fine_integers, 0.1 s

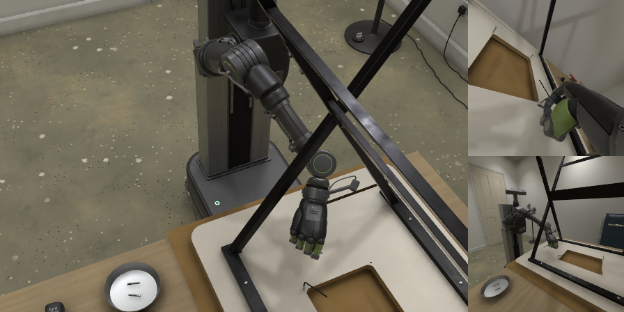R 670 -148 81, 17 -15 -97, 80 -56 23, 0, tips 18 44 95, 23 59 96, 6 51 61, -12 48 56, -26 45 51. Camera 1248 -621 1218, -61 28 -74, 40 92 1
67037,-14799,8148,25932,13469,1259,0,1843,4365,9477,2254,5901,9637,649,5085,6112,-1163,4752,5553,-2622,4541,5125

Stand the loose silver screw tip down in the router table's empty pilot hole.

67504,-14243,8635,23595,16051,891,0,2055,5058,9165,2425,5000,8980,649,5084,6210,-1165,4759,5544,-2614,4548,5133
